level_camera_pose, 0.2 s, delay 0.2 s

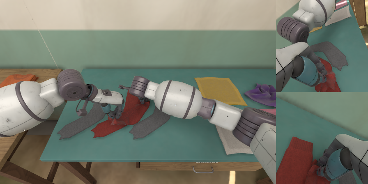R 35 637 553, 0 100 1, 40 -1 92, 0, tips 21 46 154, 30 64 155, 6 64 154. L -107 528 366, 0 100 0, -89 0 -46, 0, tips 20 -50 154, 30 -66 155, 4 -61 155. Base. Head 0 46. Camera 1459, 0 72 70, 100 0 0
R509659388500600501540499592000t500500500i500500500m500500500 L473632342500600500411500454000t500500500i500500500m500500500 B500500500 E500500

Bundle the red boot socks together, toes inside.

R508652388500600501538499593000t502520493i499486495m500496498 L473633342t504466485i499522490m503511494
